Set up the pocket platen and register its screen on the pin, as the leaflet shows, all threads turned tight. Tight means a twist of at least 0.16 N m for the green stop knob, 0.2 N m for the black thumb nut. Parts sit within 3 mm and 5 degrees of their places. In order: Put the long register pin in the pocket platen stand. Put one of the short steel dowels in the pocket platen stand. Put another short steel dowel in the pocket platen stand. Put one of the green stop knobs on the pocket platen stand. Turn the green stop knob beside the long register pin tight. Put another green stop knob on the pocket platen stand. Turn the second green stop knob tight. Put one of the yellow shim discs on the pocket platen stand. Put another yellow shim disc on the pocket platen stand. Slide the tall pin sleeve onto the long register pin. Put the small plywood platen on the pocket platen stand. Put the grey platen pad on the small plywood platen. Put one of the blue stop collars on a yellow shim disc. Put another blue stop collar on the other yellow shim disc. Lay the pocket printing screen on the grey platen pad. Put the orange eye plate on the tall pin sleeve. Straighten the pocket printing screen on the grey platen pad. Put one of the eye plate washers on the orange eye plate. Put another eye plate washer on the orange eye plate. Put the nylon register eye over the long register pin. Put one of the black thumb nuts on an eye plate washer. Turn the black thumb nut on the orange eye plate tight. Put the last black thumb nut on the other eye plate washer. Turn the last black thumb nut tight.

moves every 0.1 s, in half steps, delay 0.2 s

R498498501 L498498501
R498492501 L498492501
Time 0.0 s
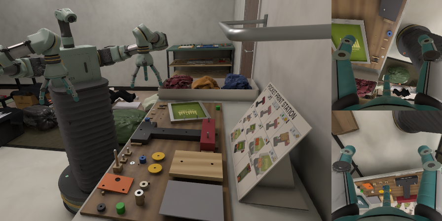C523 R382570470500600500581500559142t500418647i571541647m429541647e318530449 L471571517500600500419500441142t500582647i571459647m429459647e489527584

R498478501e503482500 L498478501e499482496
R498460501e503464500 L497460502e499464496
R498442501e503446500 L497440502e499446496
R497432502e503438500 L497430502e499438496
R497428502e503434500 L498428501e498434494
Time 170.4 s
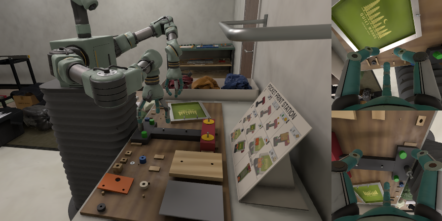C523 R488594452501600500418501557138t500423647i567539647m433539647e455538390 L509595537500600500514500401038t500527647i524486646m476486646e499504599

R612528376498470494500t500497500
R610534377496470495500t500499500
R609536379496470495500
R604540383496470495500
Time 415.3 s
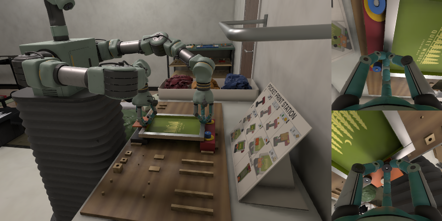C523 R471604467500600500400500502018t500483646i515508646m485509646e465540398 L537606467500600500409500459000t500504646i505495646m495495646e491524517

R496496501498660501500
R496498501500660500500
R497498503500658500500
R499498503500658500500
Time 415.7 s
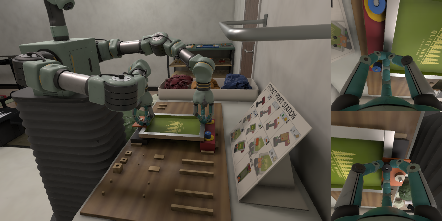C523 R471604467500600500435500576018t500483646i514508646m485509646e464549398 L537606467500600500409500459000t500504646i505495646m495495646e491524517

R498498501500652500500m516485489
R498498501500614500500
Ri481496491m515483489
hold
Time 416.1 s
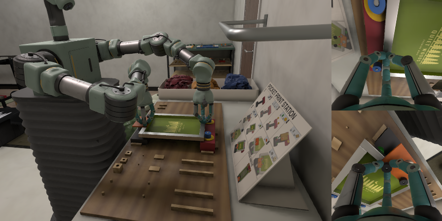C523 R471604467500600500512500599017t500484646i515506646m486511646e462557399 L537606468500600500409500459000t500504646i505495646m495495646e491524517

hold
Rt500514493i480498490m513481488
hold
Rt500510495i486496493m513489492
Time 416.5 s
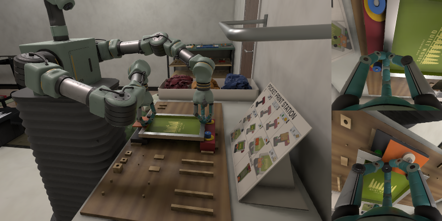C523 R470604467500600500531500595017t500484646i515506646m486511646e462558400 L537606468500600500409500459000t500504646i505495646m495495646e491524517

Rt500504498i495500498m504495498
R500496500500492500500t500499500i501500500m499500500
R500496500500462500500t500498500i501501500m498500500e501494497
R500498500500424500500t500497500i502502500m497501500
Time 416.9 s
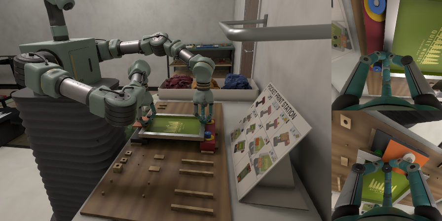C523 R470604467500600500531500595020t500483646i516506646m486512646e462558400 L537606468500600500409500459000t500504646i505495646m495495646e491524517

R500498500500396500500t500496500i503503500m496501500
R500498500500380500500t500493500i506505500m494502500
R498498501500374500500i505505500m495501500
R498498501500376500500t500504501i496500501m502496501
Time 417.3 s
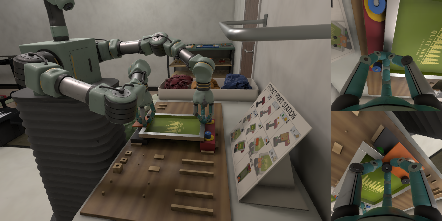C523 R471604467500600500485500599029t500478646i520509646m481514646e463554399 L537606467500600500409500459000t500504646i505495646m495495646e491524517

R498498501500410500500t500504501i496500501m503496501
Rt500505500i496499500m504497500
Rt500506500i495498500m505497500
R500498500500500500500m505497500
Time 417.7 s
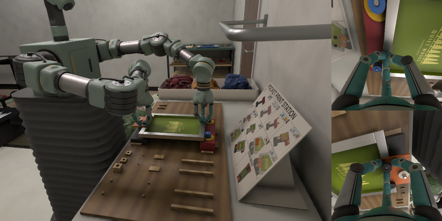C523 R471604467500600500437500578025t500480647i518510647m482511647e464548398 L537606468500600500409500459000t500504646i505495646m495495646e491524517

R498498501500524500500t500500499i495497500m505497500
R498498501500548500500t500505497i495497497m506496497
R498498501500566500500t500513494i485492492m515491491
R498498501500574500500t500520490i477488485m523485484
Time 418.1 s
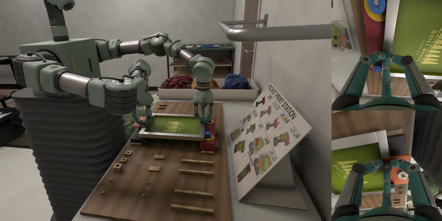C523 R471604467500600500443500582020t500481647i516508647m485510648e464549398 L537606468500600500409500459000t500504646i505495646m495495646e491524517

R498498501500578500500t500521489i474488483m524483482
R498498501500578500500i473490483m523481483
R498496501500578500500i472492483m521480483
R498496501500578500500i471495484m519478484
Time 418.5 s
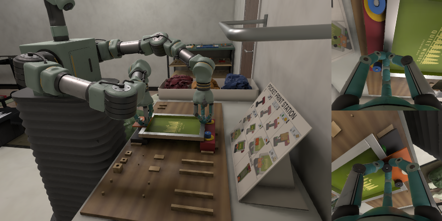C523 R471604467500600500479500598017t500485646i517503646m489513646e463553398 L537606467500600500409500459000t500504646i505495646m495495646e491524517

R498496501500578500500m518476484
R498496501500576500500i470497483m518475483
R498496501500556500500
R498496501500534500500i469498483m517474483
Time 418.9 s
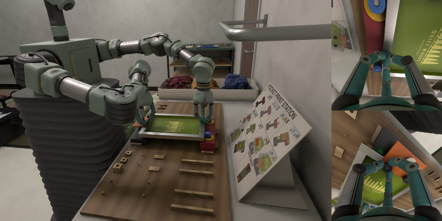C523 R471604467500600500520500598017t500485646i517503646m489513646e462557399 L537606468500600500409500459000t500504646i505495646m495495646e491524517

hold
Rt501519490i468500483m516472483
hold
Rt501519490i468501483m516471482
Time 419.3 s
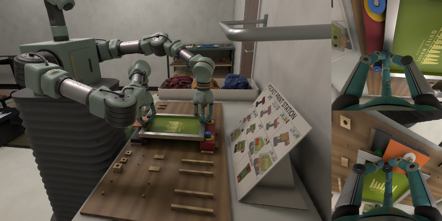C523 R471604467500600500533500594017t500485646i517503646m489513646e462559400 L537606468500600500409500459000t500504646i505495646m495495646e491524517

hold
Rt501519490i467502483m515470482
hold
R500494500t501519490i467503483m515469482
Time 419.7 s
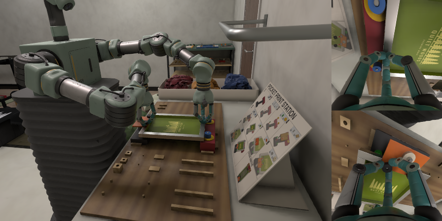C523 R471604467500600500533500594017t500485646i517504646m488513646e462559400 L537606468500600500409500459000t500504646i505495646m495495646e491524517

Rt501519490
Rt501519490
Rt501521489i476491485
Rt501521488i497486496
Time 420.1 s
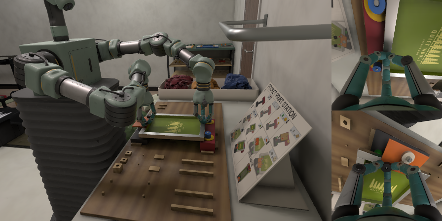C523 R471604467500600500533500594017t500483647i497517640m487509646e462559400 L537606467500600500409500459000t500504646i505495646m495495646e491524517

Rt500516491i503484499m520500490
Ri503488500
Rt500513493i501495500m516499492
R498500505500498500500t500501498i511500506m504504499
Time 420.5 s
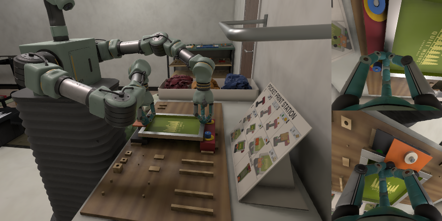C523 R471604467500600500534500594006t500490644i491506635m491493641e462558399 L537606467500600500409500459000t500504646i505495646m495495646e491524517

R498500505500476500500t500489501i523508510m490512504
R498500505500442500500t500485502i529511512m485515506
R495502504498406501500t500486502i531513511
R496504501498384501500t500493501i533513511m494511502
R494508502499374503500i534513511m499507501
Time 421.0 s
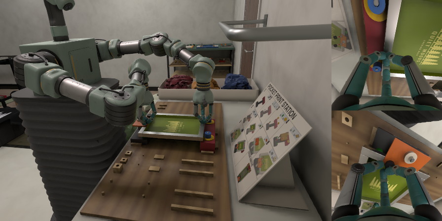C523 R471603467501600500519499598017t500478646i501507637m480504645e462555399 L537606468500600500409500459000t500504646i505495646m495495646e491524517

R494508500499370503500i534512510m500505500
R489510500499390503500t500505500i515501508m505499500
R488510496499426503500i511499507m504498500
R488510496499464503500i510499507m504498500
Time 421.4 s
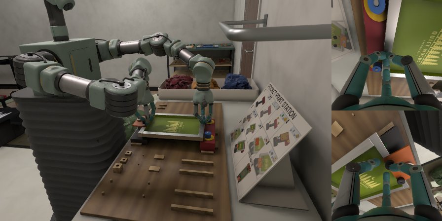C523 R472602468501600501456500590028t500474646i509512640m478513646e464548399 L537606468500600500409500459000t500504646i505495646m495495646e491524517

R494510494t500504500i510499508m504498500
R495510493498510501500t500504500i510499507m504498500
R498510494498534501500t500504500i510499507m504498500
R498510494498556501500t500504500i510499507m500500499
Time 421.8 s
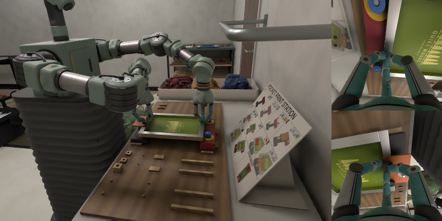C523 R471602468500600501437499578017t500480646i504509639m482510647e464547398 L537606468500600500409500459000t500504646i505495646m495495646e491524517

R498510494498570501500t500504500m500500499e492540501
R498510494498576501500t500504500i509499507
R499512496500580500500t500504500
R497512497500580500500t500499500i508498506
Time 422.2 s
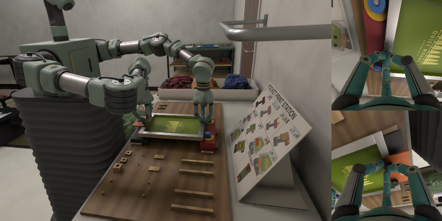C523 R471602468500600501461500592014t500485646i504509640m483510646e463550399 L537606468500600500409500459000t500504646i505495646m495495646e491524517

R497514497498580501500t500499500i507498506
R497514497498580501500
R499514498498580501500i506499505
R499514498498568501500i506499505
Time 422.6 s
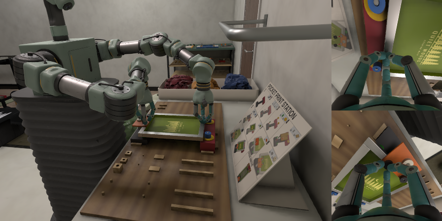C523 R471602468500600501502499600013t500485647i504507641m483510646e462555399 L537606468500600500409500459000t500504646i505495646m495495646e491524517

hold
Rt500504498i506500503m503498498
R501514496498510501500t500507497i503499502m507496497
hold
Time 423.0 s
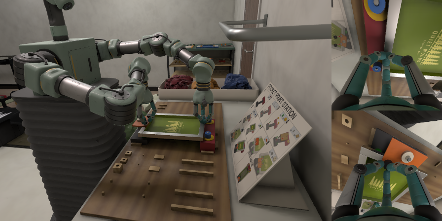C523 R471602468500600501534499594012t500485647i505505641m483510646e462558400 L537606468500600500409500459000t500504646i505495646m495495646e491524517

Rm504498499
Rm501499500
Rt500502499i501499501
R499514498498498501500t500499500i499500500m500500499
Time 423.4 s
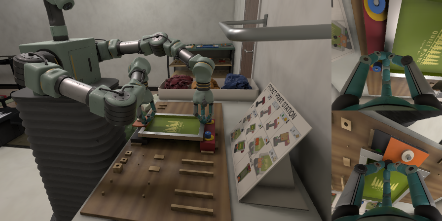C523 R471602468500600500536499593008t500487646i506506641m487508644e462558400 L537606468500600500409500459000t500504646i505495646m495495646e491524517

R499512498500476500500t500498500i501501500m498501500
R499512498500442500500t500497500i503502501m497502500
R501510497500408500500t500496500i505503502m496502501
R501508497498384501500t500490500i512506505m492505501
R501506497498374501500i519508508m490506502
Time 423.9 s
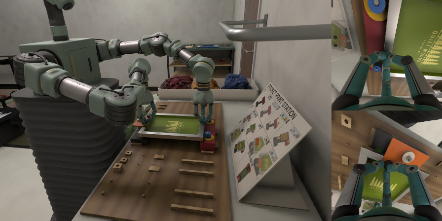C523 R471603468500600501522499598011t500484646i505506638m485508644e462556399 L537606468500600500409500459000t500504646i505495646m495495646e491524517

R499506496498370501500i524509510m493504502
R497506497498390501500t500505500i512503509m501499501
R492508496498428501500t500505500m503498500
Rt500505500i510500508m504498500
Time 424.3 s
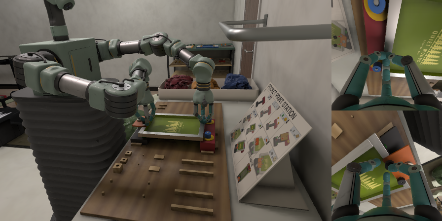C523 R472603468501600501458500591027t500475646i508509639m476514646e464549398 L537606468500600500409500459000t500504646i505495646m495495646e491524517

Rt500505500i510499507m504498500
R496510495501510502500i510499507
R498510494499536503500t500505500i510499507m504498500
R499510496498558501500t500505500i514502507m504498500
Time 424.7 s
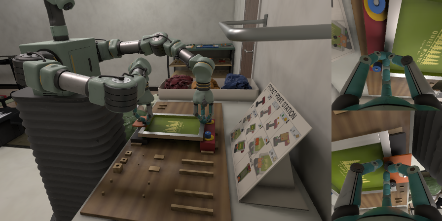C523 R471602468501600500439500579017t500482646i504509639m481511646e464547398 L537606468500600500409500459000t500504646i505495646m495495646e491524517

R499510496498570501500t500505500m500500501
R499510496498576501500t500505500m499500500
R497510497500578500500t500503500
R497512497498580501500t500507496i504497503m510494495
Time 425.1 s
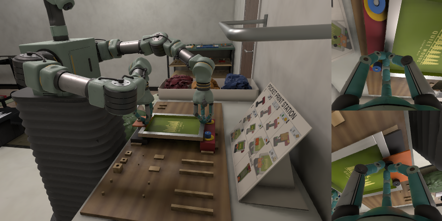C523 R471602468500600501464500593012t500488647i505509640m483510647e463550398 L537606468500600500409500459000t500504646i505495646m495495646e491524517

R496512499498580501500t500513492i494492498m520489489
R496512499498580501500t500519488i487488492m525486484
R496512499498580501500m519490487
R495512498499566503500t500513492i488490492m518490488
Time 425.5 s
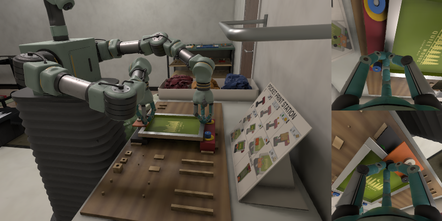C523 R472602467500600501504499600005t500491645i508508641m489506644e463554399 L537606468500600500409500459000t500504646i505495646m495495646e491524517

R494514500501544502500t500514491i487490491
R494514500i486490491m516490488
hold
hold
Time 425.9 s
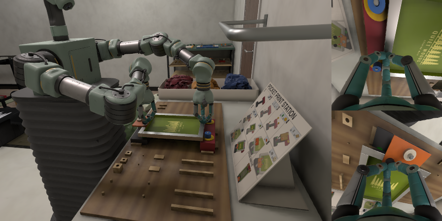C523 R472602467501600500536499593001t500493644i508506641m493505643e462557399 L537606468500600500409500459000t500504646i505495646m495495646e491524517

hold
hold
Rt500511493i488492493m513492491
R494514500499490503500t500499498i498497499m502498497
R494514502498456501500t500486502i510504504m489506503
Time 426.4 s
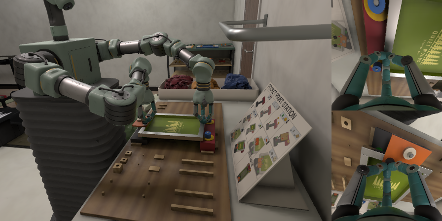C523 R472602467501600501539499592000t500493644i508506641m493505642e462557399 L537606468500600500409500459000t500504646i505495646m495495646e491524517

R494512500498414501500t500481503i515507506m484509504
R496512499498382501500t500479505i519509508m484509505
R496510499498362501500t500489502i522510509m491505502e506466494
R494510500498354501500t500498501i525510510m497502501e506462494
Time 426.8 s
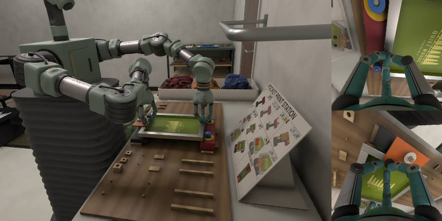C523 R472602467501600500506500600022t500475646i508507639m480512646e463554399 L537606468500600500409500459000t500504646i505495646m495495646e491524517

R494510500499352503500t500501500i528511510
R491510499499352503500i531512510
R492510496499358503500t500505500i518504510m504498500
R490512495498396501500t500506500i511500508m505497500
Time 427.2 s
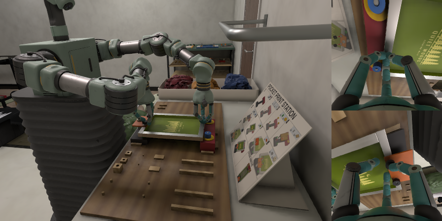C523 R473602468501600501435500576029t500473647i509511640m477514647e464547398 L537606468500600500409500459000t500504646i505495646m495495646e491524517

R491512493t500506500i509499507m505497500
Rt500506500i508498507m505497500
R500512494498498501500t500506500i509499507m505497500
R501510496498528501500t500506500i509499507m505497500
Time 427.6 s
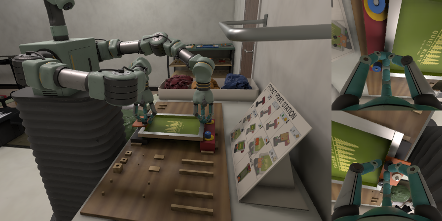C523 R471602468500600501409500541017t500480647i504509640m482510647e465542398 L537606468500600500409500459000t500504646i505495646m495495646e491524517

R501512496500558500500t500506499i508498506m501500499
R501512496500582500500t500506499i508498506
R501512496500592500500t500501500
R501514497498598501500i507498506
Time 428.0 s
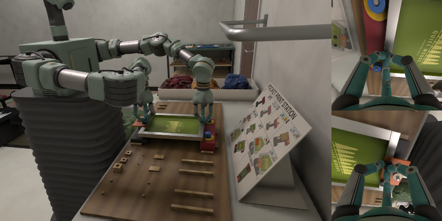C523 R471602468500600501420500560012t500486647i503508641m483511647e464544398 L537606468500600500409500459000t500504646i505495646m495495646e491524517

R501514497498598501500
R501514497498600501500t500502499i510500505m502498499
R501514497500600500500t500510495i501495500m511493495
R501516497500600500500t500515493i494492496m517490491
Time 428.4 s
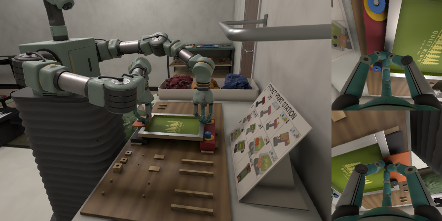C523 R471602468500600501459499591011t500486647i504507642m483510647e464549398 L537606468500600500409500459000t500504646i505495646m495495646e491524517

R501514497498600501500t500509496i498495500m508495496
R499514498498600501500t500504498i502498502m501499499
R497514499498596501500m499499500
R497514499498570501500t500504498i500498501m500499500
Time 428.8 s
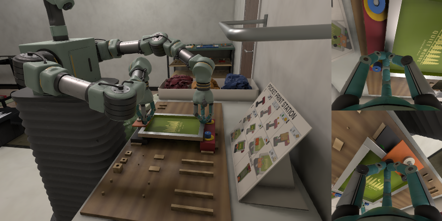C523 R472602467500600501511499599003t500490646i506505642m491507643e463554399 L537606468500600500409500459000t500504646i505495646m495495646e491524517

R496516501498542501500t500505498i498498501m501499500
R496516501t500505498i497497500m503498499
Rt500505498i496496499m503498498
Rt500506497i494496498m504498498
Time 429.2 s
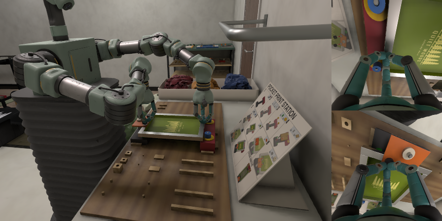C523 R472602467500600500540500592002t500491645i507505642m492505643e462557400 L537606468500600500409500459000t500504646i505495646m495495646e491524517

Rm504497497
Rt500507497i494496497
Rt500501499i499499500m500500499
R496516501500490500500t500490501i509504503m492505502
R496516501500456500500t500483502i515508504m486508504
R496514501500414500500t500482503i517509506m487508504
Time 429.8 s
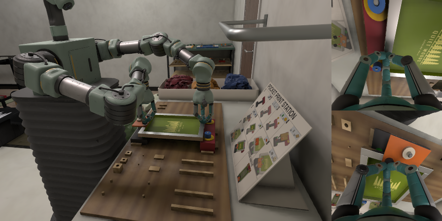C523 R472602467500600500541500591001t500491644i507505642m492505642e462557400 L537606468500600500409500459000t500504646i505495646m495495646e491524517

R497512499501380502500t500482504i520512507
R496508499499362503500t500494501i523512509m496502501
R496508499498354501500t500500501i526513510
R494510500498352501500t500503500i528513510e507460495
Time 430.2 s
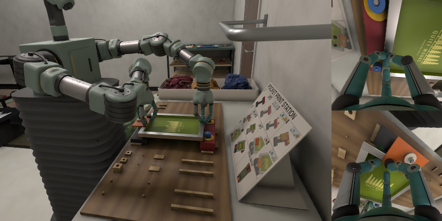C523 R472603467501600501499499600027t500472647i509507639m479513646e463552399 L537606468500600500409500459000t500504646i505495646m495495646e491524517

R493510498498352501500t500502500i530513511
R492512496499358503500t500505500i518505510m503498500
R492512495499396503500t500506500i511501508m504498500
Rt500506500i509498506m504498500
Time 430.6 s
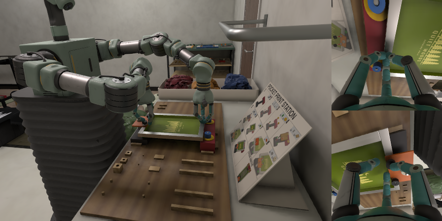C523 R473602468501600501430500571029t500474647i510512640m478513647e464544398 L537606468500600500409500459000t500504646i505495646m495495646e491524517

R495512493498476501500t500506500i509498506m504498500
R497510492497498499500t500506500i509498507m504498500
R500510494497528499500t500506500i510498507m504498500
R501510496500558500500t500506500i510498507m501500500
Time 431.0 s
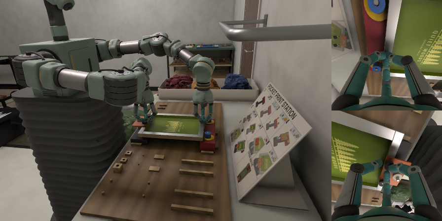C523 R472602468500600501410499543017t500482647i504511639m482510647e465542398 L537606468500600500409500459000t500504646i505495646m495495646e491524517

R501512496500580500500t500506500i509497507
R501512496500592500500
R501514496498596501500t500500499m500499499
R501514497498600501500i507497505
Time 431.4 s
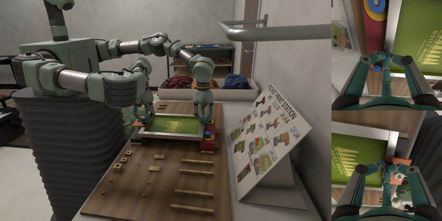C523 R472602468500600501425499567012t500488648i504510641m483511647e464545398 L537606468500600500409500459000t500504646i505495646m495495646e491524517

R501514497498600501500i506497505
R501514497497600499500t500505498i506498503m505497498
R501516497497600499500t500513494i496493498m514492493
R501516497497600499500t500512495i497494498m512493494
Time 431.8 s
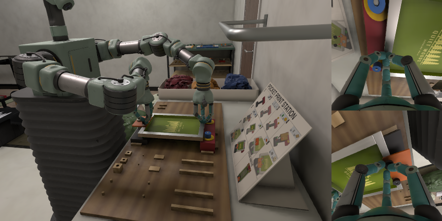C523 R471602468499600501468499595011t500487647i506507642m483509646e463550398 L537606468500600500409500459000t500504646i505495646m495495646e491524517

R502514499500600500500t500505498i502498502m502499499
R500514500500594500500
R498516501500570500500t500503499i500498501m500499500
R498516501498542501500t500504498i498498500m502499499
